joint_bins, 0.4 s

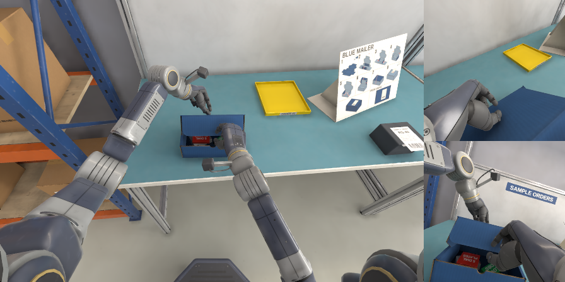R joints 14 -1 -42 111 -26 -36 49, 516 -17 1046, 59 39 -71, 80 -16 57, 5, tips 15 32 124, 16 61 125, 6 44 74, -10 40 66, -21 39 59. L joints 10 58 -40 59 48 -70 26, 646 14 1041, -19 -44 -88, -98 16 13, 3, tips 15 -35 123, 15 -61 126, 6 -43 74, -10 -40 66, -22 -40 59. Torso joints 681. Base. Head 0 52. Camera 110 0 1535, 62 0 -79, 0 -100 0

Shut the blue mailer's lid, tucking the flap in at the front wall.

129 130 130 115 128 140 131 16 128 128 128 128 128 128 128 128 128 128 128 128 128 128 128 130 123 127 134 126 128 129 28 128 129 129 128 128 128 128 128 128 128 128 128 128 128 128 128 128 128 128 128 128
